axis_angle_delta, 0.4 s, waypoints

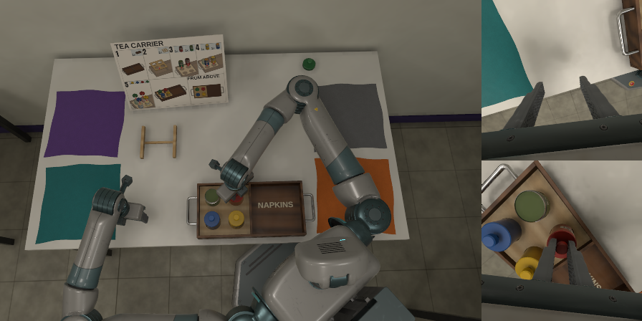R 420 -12 113, 0 0 -100, 8 -100 0, 21. L 570 315 158, 0 0 -100, -74 -67 0, 67. Base. Camera 170 171 1417, 24 -20 -95, -64 -77 0

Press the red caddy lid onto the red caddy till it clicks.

right position: 0.0 0.0 -1.3; rotation: 0.53 0.77 0.36 0.1; gripper: 0.0
left position: -0.1 0.0 0.1; rotation: 0.65 -0.75 0.12 0.1
base: 0.0 0.0 0.0
